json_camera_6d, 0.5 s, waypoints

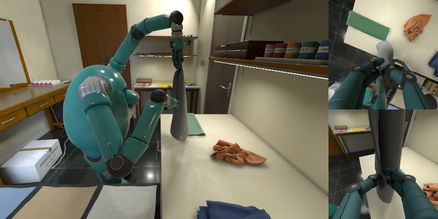R 54 -24 858, 34 12 93, 94 8 -35, 0, tips 0 -10 146, 12 5 147, -12 7 148. L 82 -248 852, 9 90 42, 37 36 -86, 0, tips 0 4 145, 12 -5 147, -12 -2 145. Base. Camera 1347, 1 -93 -36
{"right": {"position": [0.054, -0.024, 0.858], "rotation": [0.114, -0.990, 0.083, 0.935, 0.078, -0.345], "gripper": 0.000, "thumb": [0.000, -0.010, 0.146], "index": [0.012, 0.005, 0.147], "middle": [-0.012, 0.007, 0.148]}, "left": {"position": [0.082, -0.248, 0.852], "rotation": [0.925, -0.236, 0.298, 0.368, 0.362, -0.856], "gripper": 0.000, "thumb": [0.000, 0.004, 0.145], "index": [0.012, -0.005, 0.147], "middle": [-0.012, -0.002, 0.145]}, "base": [0.000, 0.000, 0.000]}

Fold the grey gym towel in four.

{"right": {"position": [0.060, -0.045, 0.813], "rotation": [0.048, -0.959, 0.279, 0.955, -0.037, -0.293], "gripper": 0.000, "thumb": [0.000, 0.021, 0.127], "index": [0.012, -0.020, 0.133], "middle": [-0.012, -0.020, 0.133]}, "left": {"position": [0.075, -0.261, 0.869], "rotation": [0.793, -0.232, 0.563, 0.604, 0.176, -0.778], "gripper": 0.000, "thumb": [0.000, -0.024, 0.127], "index": [0.012, 0.020, 0.133], "middle": [-0.012, 0.017, 0.134]}, "base": [0.001, 0.000, 0.000]}
